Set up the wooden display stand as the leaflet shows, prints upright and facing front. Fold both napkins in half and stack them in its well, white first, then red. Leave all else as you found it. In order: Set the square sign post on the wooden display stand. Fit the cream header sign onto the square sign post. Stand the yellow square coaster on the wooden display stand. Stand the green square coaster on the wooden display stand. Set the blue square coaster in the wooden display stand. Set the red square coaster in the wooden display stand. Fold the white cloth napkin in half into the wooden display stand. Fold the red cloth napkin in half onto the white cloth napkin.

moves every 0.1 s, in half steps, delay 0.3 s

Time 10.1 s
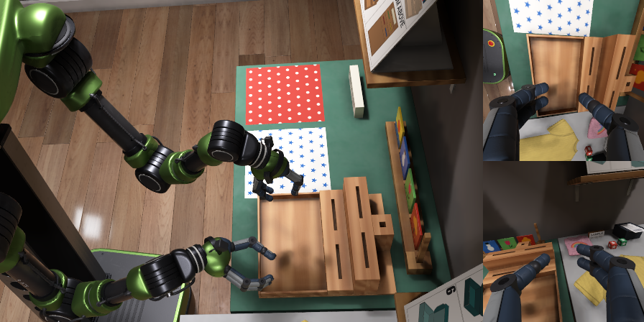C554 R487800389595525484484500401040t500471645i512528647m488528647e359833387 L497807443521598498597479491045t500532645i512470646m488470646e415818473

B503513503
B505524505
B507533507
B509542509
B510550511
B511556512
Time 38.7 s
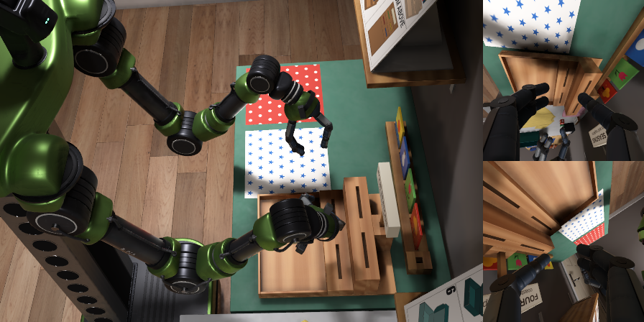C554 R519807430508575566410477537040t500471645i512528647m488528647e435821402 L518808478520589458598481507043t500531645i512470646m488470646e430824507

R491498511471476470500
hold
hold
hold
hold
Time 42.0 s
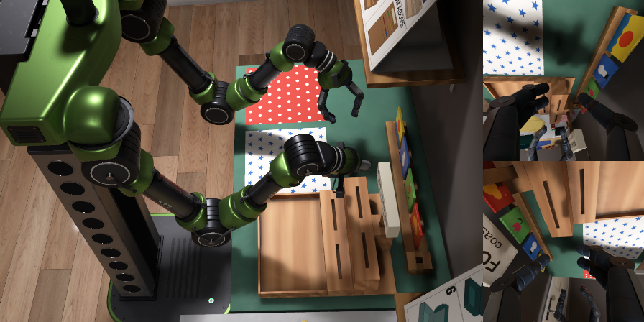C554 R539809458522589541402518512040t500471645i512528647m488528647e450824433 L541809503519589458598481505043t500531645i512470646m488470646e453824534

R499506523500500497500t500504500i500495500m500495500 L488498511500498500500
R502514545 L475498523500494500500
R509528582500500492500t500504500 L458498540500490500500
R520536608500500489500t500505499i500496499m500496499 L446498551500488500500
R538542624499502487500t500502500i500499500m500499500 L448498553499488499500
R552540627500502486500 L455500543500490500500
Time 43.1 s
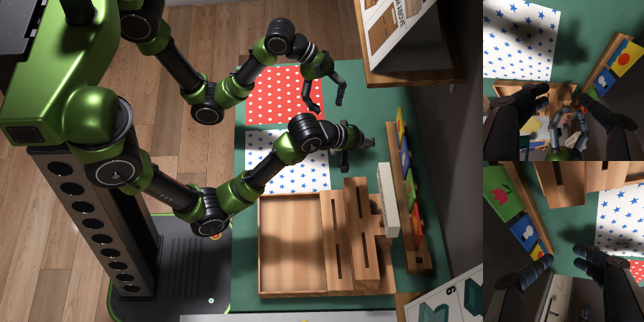C554 R550818486530586540405527513030t500476645i512523647m488523647e449823444 L531809514523589460597481514043t500531645i512470646m488470646e445828538

R595522573503500500500
R588518557501500504500
R584514544501502507500
R571510531501502507500
R556506521501502507500
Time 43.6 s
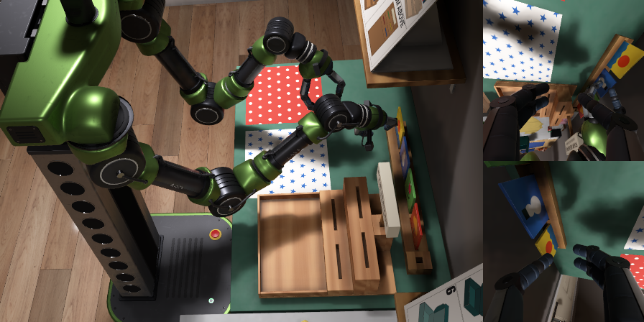C554 R570825505532586540405530513030t500476646i512523647m488523647e463813453 L531809514523589460597481514043t500531645i512470646m488470646e445828538

R539504512
R527500508501500504500
R517500503500500503500
R510500502
hold
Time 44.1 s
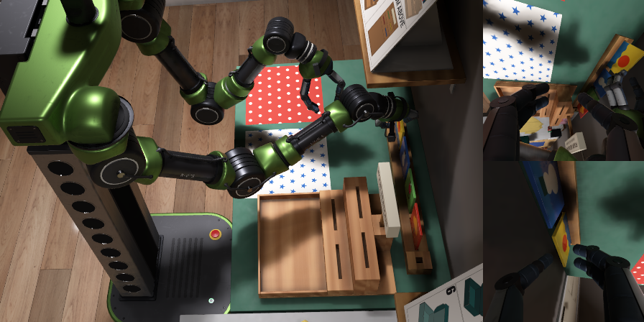C554 R582827511528587540404525514030t500476646i512523647m488523647e473803458 L531809514523589460597481514043t500531645i512470646m488470646e445828538

hold
R499498499
hold
R499498499
hold
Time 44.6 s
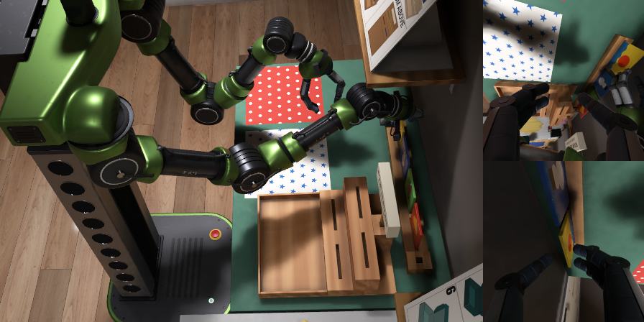C554 R584828511527588540404524514030t500476646i512523647m488523647e474801458 L530809514523589460597481514043t500531645i512470646m488470646e445828538

R500504500501498504500t500505500i500495500m500495500
R501514499501496510500
R504526499501492518500t500506500i500495500m500495500
R506534497499490523500t500503499i500498499m500498499
R506536497499488525500t500509497i500493498m500493498
R506536497501490524500t500503499i500497499m500497499
R503528497502492520500t500508497i500494498m500494498
Rt500497501i500502501m500502501
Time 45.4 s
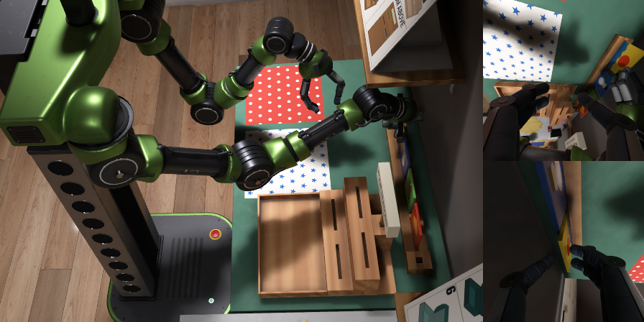C554 R585832512517590541401514509019t500482645i512517646m488518646e480795458 L531809514523589460597481514043t500531645i512470646m488470646e445828538

Rm500502501
hold
Rt500498501m500501501
Rt500499501
hold
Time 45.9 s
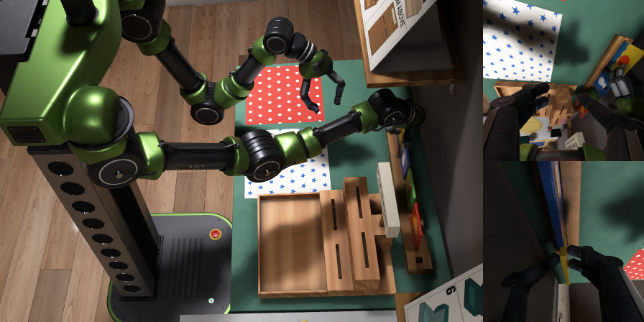C554 R586837511505590542400503505014t500484644i512515646m488515646e484789458 L531809514523589460597481514043t500531645i512470646m488470646e445828538

hold
Rt500505500i500496500m500495500 Lt500495500i500505500m500504500
hold
Rt500505500i500496500m500495500 Lt500495500m500504500
Rt500505500i500495500m500495500 Lt500499500i500501500m500501500
Rt500505500m500495500 Lt500496499i500503500m500503500
Rt500505500i500495500m500494500 Lt500498500i500502500
Rt500501499i500499500m500498499 Lt500495499i500503500m500503500
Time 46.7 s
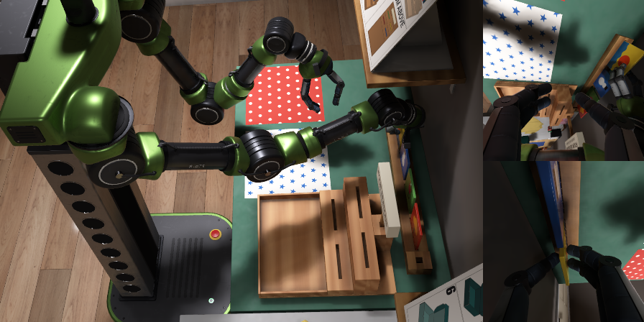C554 R586837511505590542400503505007t500488646i512512646m488511647e484789458 L531809514523589460597481514034t500526645i512475646m488474646e445828538

Rt500507497i500496498m500494497 Lt500500501i500501500
Rt500512494i500492496m500491495
Rt500516492i500489495m500488494
R496488498500500497500 Lt500501500
R493474498500500494500m500488495
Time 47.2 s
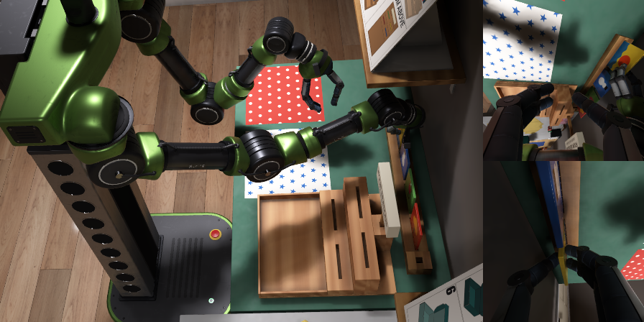C554 R586837511505590542400503505002t500490646i512510646m488509647e484789458 L531809514523589460597481514029t500523646i512477646m488477646e445828538

R479460495500500486500
R458456488499500479500
R428458477499500470500
R399464464499502467500
R379466452501502469500
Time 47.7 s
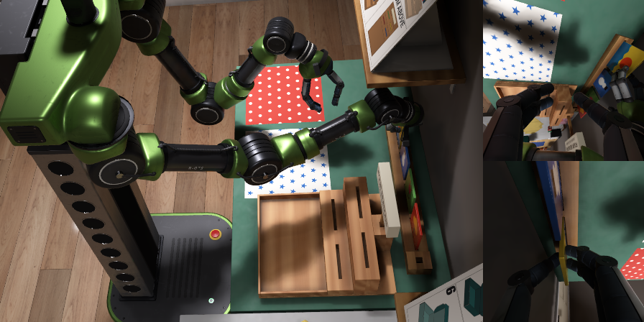C554 R584832511511590542401509505001t500491645i512509646m488509647e480795457 L531809514523589460597481514029t500524646i512477646m488477646e445828538

R370466445501502472500
R370462439499502476500
R374458438500502480500
R380452435499502487500
R386448430500502494500
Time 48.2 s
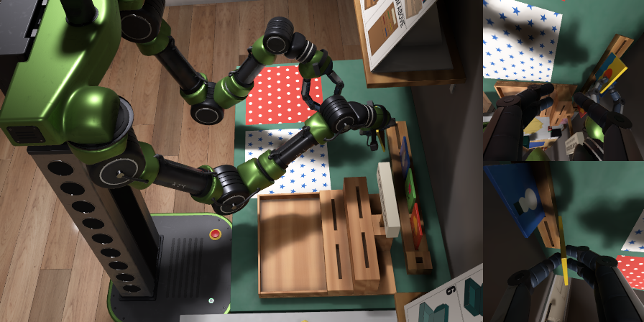C554 R562825502530586541405530507001t500491645i512510646m488509647e456819450 L530809514523589460597481514030t500524646i512477646m488477646e445828538

R394444421501504501500 L506502492
R404444412503504509500 L519508479499500499500
R417448399501504516500 L539518457499500496500
R432454388500504520500 L561528433500502494500
R446464386501504521500 L578534414500502492500
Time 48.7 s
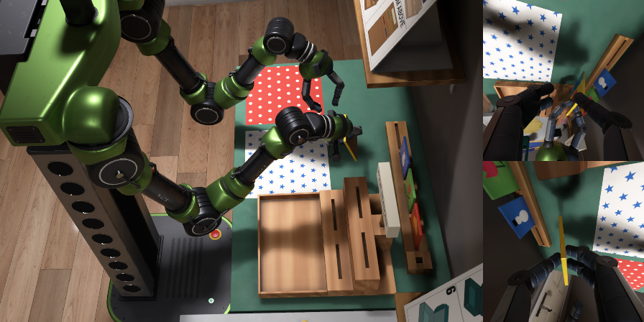C554 R539815488535584541407535509001t500491645i512510646m488509647e440828442 L531809513523589460597481514030t500524646i512477646m488477646e445828538

R461476393501502518500 L587536403500502489500
R474486412501502516500t500513494i500489495m500487494 L590534400500502486500
R482492432500500511500 L591534399499504484500
R488494453 L594532402499504484500
R492496469498500504500 L597532402499504487500
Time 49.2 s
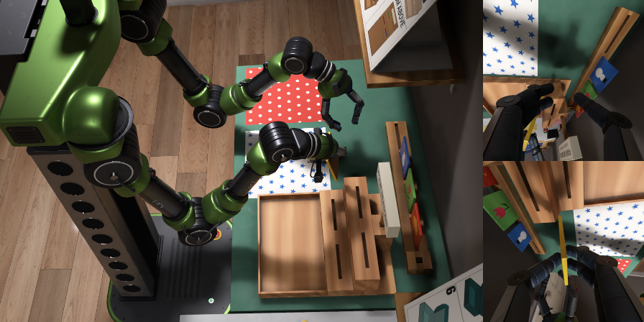C554 R528809466526588541403523512001t500491645i512509646m488509647e440828435 L547816497527587459596476512030t500524646i512477646m488477646e450826532

R495498480 L598530409499504490500
R496498487500500503500 L595528417
R497498491 L588526430500502500500
L582522444500502503500
L569516459501502507500
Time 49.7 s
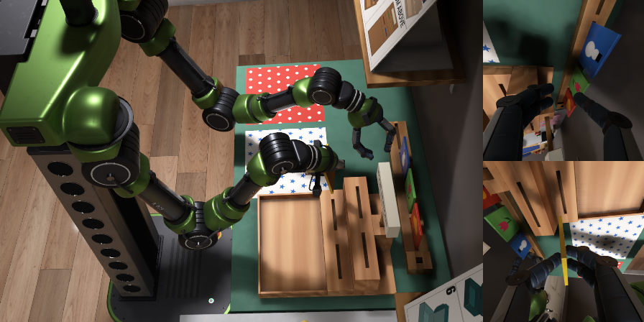C554 R526808459522589541403519512001t500491645i512509646m488509647e441828433 L567823478531585458595470509030t500524646i512477646m488477646e459820524

L556512472500502508500
L540506484
L527504491500500506500
L517502495
L511502497500500503500
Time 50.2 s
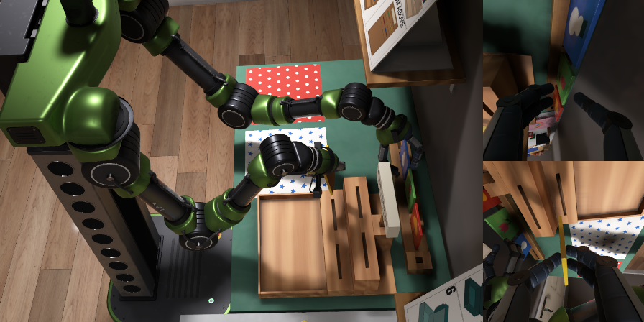C554 R527808459522589541402519512001t500491645i512509646m488509647e441828433 L580827469527587458596474508030t500524646i512477646m488477646e471810519

L507500499
hold
L500498500
hold
hold
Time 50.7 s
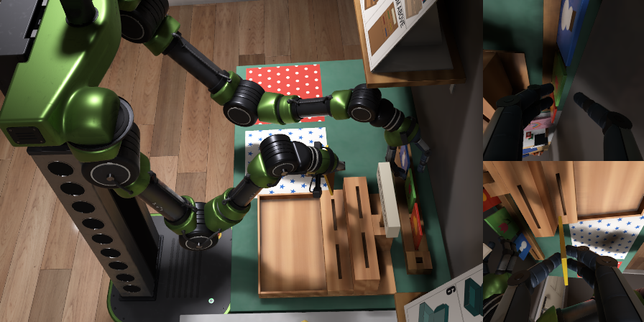C554 R526808459522589541402519512001t500491645i512509646m488509647e441828433 L583827468525587458597476508030t500524646i512477646m488477646e474807518

L500510500500502508500t500495500i500504501m500504501
L501522499501506516500
L503532500501510521500t500495500i500505500m500505500
L504536499501512524500t500498499i500502499m500502499
L503538500501512524500t500493498i500506498m500506498
R497498500 L503534500501510524500t500497499i500503499m500502499
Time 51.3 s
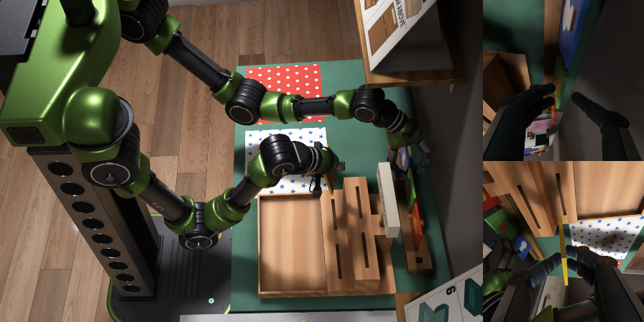C554 R526808459522589541402519512001t500491645i512509646m488509647e441828433 L584830467518589458598482505022t500520646i512481647m488481647e477805518

L501522501t500493498i500506499m500506499
Lt500490496i500508497m500509497
L497502500500502503500t500500501i500499500m500500501
L497498500t500505503i500496502m500497502
Lt500508503m500494502
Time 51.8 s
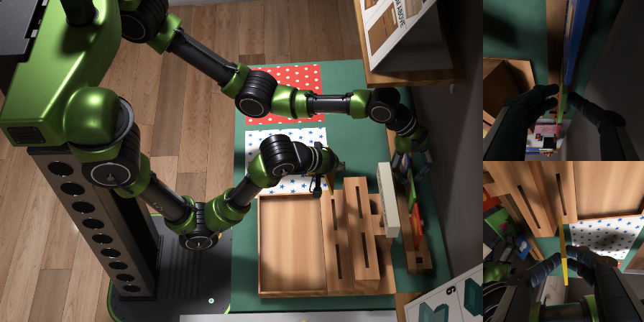C554 R527808459522589541402519512001t500491645i512509646m488509647e441828433 L584837467503591458600496499007t500512643i512488645m488487645e483798517

Lt500505501m500497501
Lt500495500i500504500m500505500
Lt500495500i500505500m500505500
Lt500495500i500505500m500505500
Rt500512495i500488495m500486494 Lt500495500i500505500m500505500
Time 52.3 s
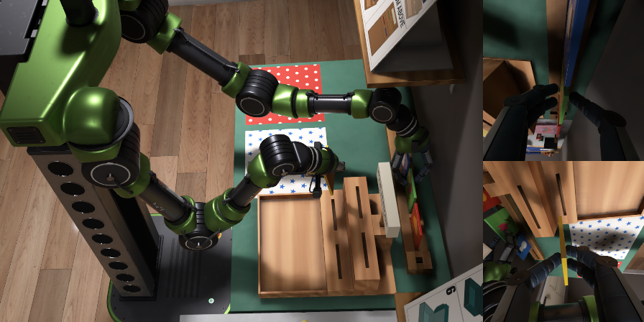C554 R526808458522589541402519512001t500491645i512509646m488509647e441828433 L584837467502591458600497498015t500517645i512484647m488485647e483797517

Lt500495500i500505500m500505500
Lt500499500i500506500m500506500
Lt500497498i500503498m500503498
Lt500491495i500507496m500507496
Lt500484492i500509495m500509495
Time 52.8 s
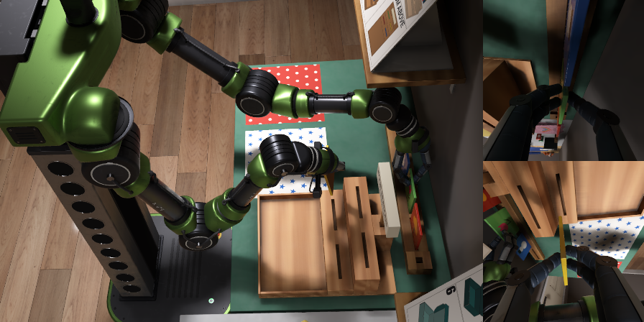C554 R526808459522589541402519512001t500491645i512509646m488509647e441828433 L584837467502591458600497498003t500511646i512490648m488491648e483797517

Li500510495m500510495
L496488501500500497500
L492472500499500493500m500511495
L474458502500498483500
L449450507499498470500i500510496
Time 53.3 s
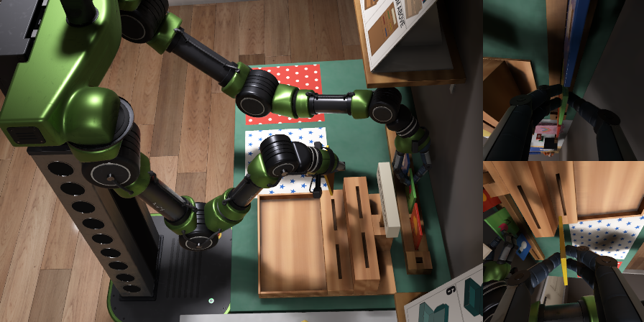C554 R526808458522589541402519512001t500491645i512509646m488509647e441828433 L584837467502591458600497498001t500510645i512491646m488491646e483798517

L420452524499498465500
L397454549498496463500
L385458574499496470500
L386462592498496480500
L392462604499496490500
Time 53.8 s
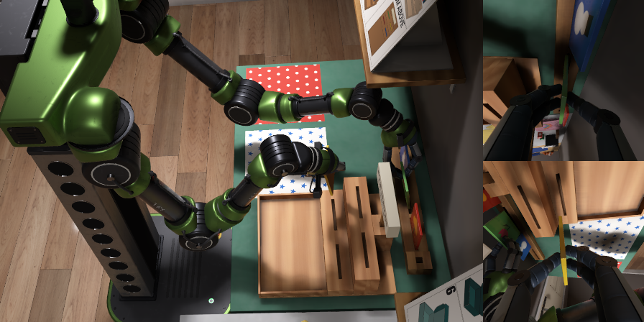C554 R526808458522589541402519512001t500491645i512509646m488509647e441828433 L574828470520588458598478500001t500510645i512491646m488491646e469812521

L397460607497496500500
L394456601498496507500
L390450594500496511500
L389448578500496514500
L393448561501496516500
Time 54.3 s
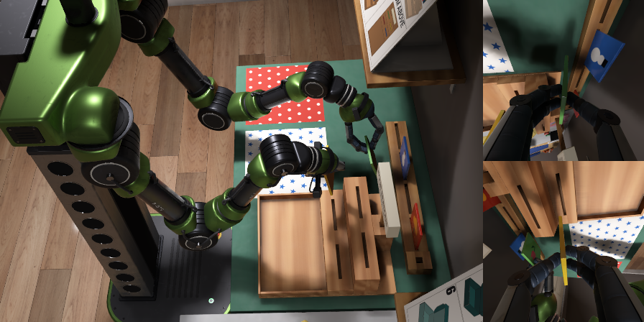C554 R526808459522589541402519512001t500491645i512509646m488509647e441828433 L553820490528586457595470504001t500509645i512491646m488491646e450825531

L407456542501498513500
L427464528501500510500
L449474516500500508500
L464482509
L477488505500500506500
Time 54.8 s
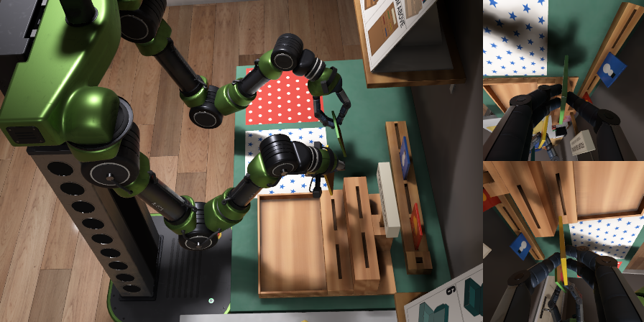C554 R526808459522589541402519512001t500491645i512509646m488509647e441828433 L533811502522588458597478506001t500509645i512491646m488491646e444828535

L484492504
L489492503
hold
L496496501
hold
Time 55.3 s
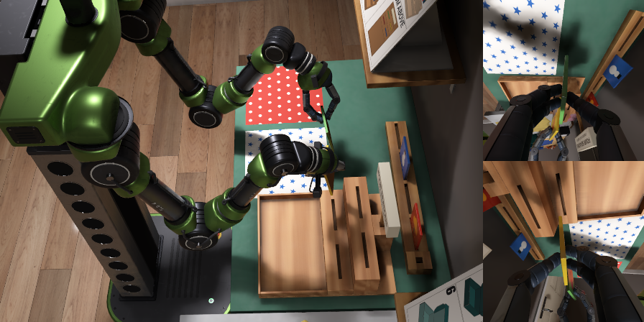C554 R526808459522589541402519512001t500491645i512509646m488509647e441828433 L528808504519589458598481506001t500509645i512491646m488491646e445828535

hold
B499497500
B495488501
B490476501
B485463502
B481453502
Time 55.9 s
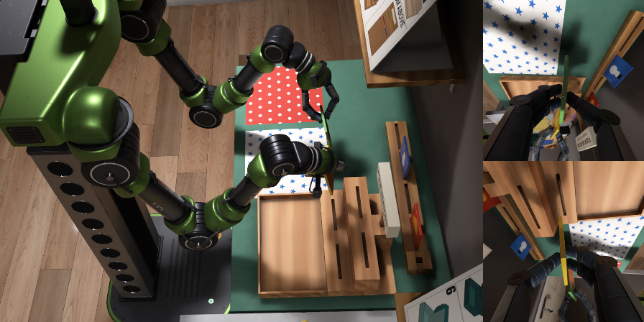C554 R526809458522589540402519512001t500491645i512509646m488509647e441828431 L527809503519589458598482506001t500509645i512491646m488491646e444828533

B478446502
B476442502
B476442503
B477445503
B480452502
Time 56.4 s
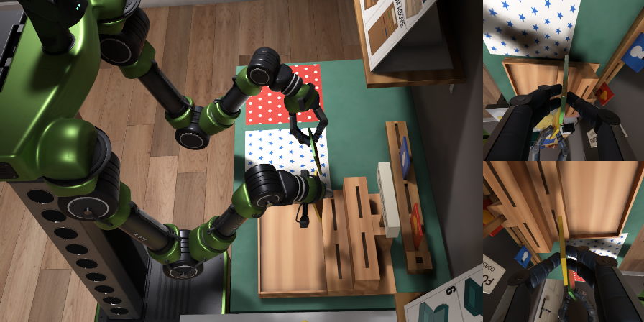C554 R515808433522589541402519511001t500491645i512509646m488509647e430828407 L516808478520589458598481507001t500509645i512491646m488491646e433828509

B484460502
B488471501
B493483501
hold
hold
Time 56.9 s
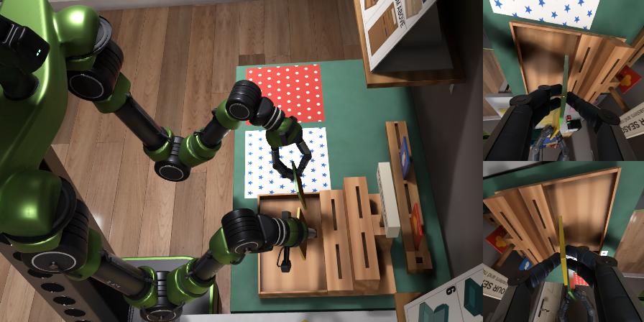C554 R505808410521588542402519510001t500491645i512509646m488509647e420828384 L505808455520589459598481507001t500509645i512491646m488491646e422828486

hold
hold
hold
hold
hold
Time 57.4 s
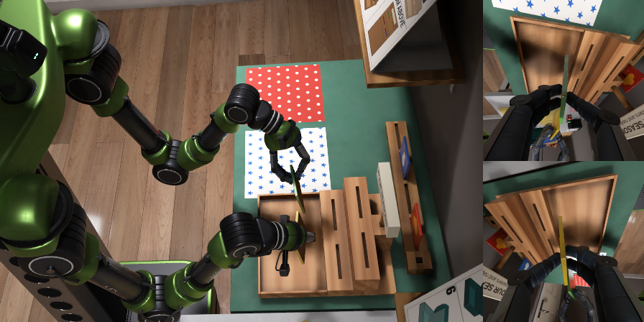C554 R505809410521589541402519510001t500491645i512509646m488509647e420828383 L505809455520589458598482508001t500509645i512491646m488491646e421828485

hold
hold
hold
hold
R520496500501498501500 L520496500t500487495i500511495m500512495
